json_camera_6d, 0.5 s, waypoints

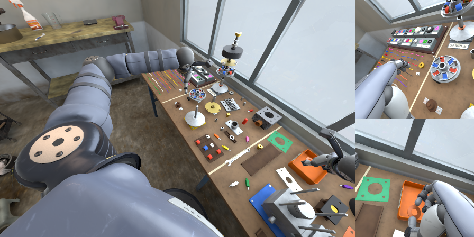R 540 174 485, -5 41 91, 98 -18 13, 15, tips 17 25 107, 17 65 108, 6 44 67, -10 41 60, -22 40 55. L 50 -193 671, 0 62 79, -9 78 -61, 96, tips 15 31 112, 21 -124 112, 4 -125 114, -13 -124 110, -29 -119 90. Base. Head 35 52. Camera 1385, 0 -62 -79
{"right": {"position": [0.540, 0.174, 0.485], "rotation": [-0.215, -0.895, 0.391, 0.976, -0.178, 0.129], "gripper": 0.015, "thumb": [0.017, 0.025, 0.107], "index": [0.017, 0.065, 0.108], "middle": [0.006, 0.044, 0.067], "ring": [-0.010, 0.041, 0.060], "little": [-0.022, 0.040, 0.055]}, "left": {"position": [0.050, -0.193, 0.671], "rotation": [0.996, 0.075, -0.056, -0.094, 0.783, -0.615], "gripper": 0.096, "thumb": [0.015, 0.031, 0.112], "index": [0.021, -0.124, 0.112], "middle": [0.004, -0.125, 0.114], "ring": [-0.013, -0.124, 0.110], "little": [-0.029, -0.119, 0.090]}, "base": [0.000, 0.000, 0.000], "head": [0.619, 0.908]}

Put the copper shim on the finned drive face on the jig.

{"right": {"position": [0.377, 0.071, 0.531], "rotation": [-0.594, -0.757, 0.274, 0.790, -0.484, 0.376], "gripper": 0.011, "thumb": [0.017, 0.026, 0.105], "index": [0.019, 0.062, 0.106], "middle": [0.006, 0.044, 0.068], "ring": [-0.010, 0.042, 0.060], "little": [-0.021, 0.040, 0.055]}, "left": {"position": [0.050, -0.193, 0.671], "rotation": [0.996, 0.075, -0.056, -0.094, 0.783, -0.615], "gripper": 0.096, "thumb": [0.015, 0.031, 0.112], "index": [0.021, -0.124, 0.112], "middle": [0.004, -0.125, 0.114], "ring": [-0.013, -0.124, 0.110], "little": [-0.029, -0.120, 0.089]}, "base": [0.000, 0.000, 0.000], "head": [0.619, 0.908]}
